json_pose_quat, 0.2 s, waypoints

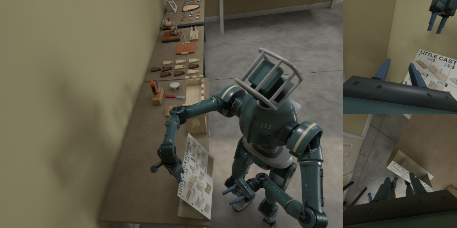R 557 -117 380, 0 0 -100, -1 -100 0, 50. L 405 80 235, 97 -25 6, -25 -97 0, 50. Base. Camera 828 466 1386, -36 -64 -68, -77 62 -17
{"right": {"position": [0.557, -0.117, 0.380], "rotation": [0.001, -1.000, 0.004, 0.001], "gripper": 0.050}, "left": {"position": [0.405, 0.080, 0.235], "rotation": [0.093, 0.680, -0.086, 0.722], "gripper": 0.050}, "base": [0.000, 0.000, 0.000]}

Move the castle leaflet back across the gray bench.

{"right": {"position": [0.552, -0.122, 0.378], "rotation": [0.005, -0.999, 0.043, 0.016]}}
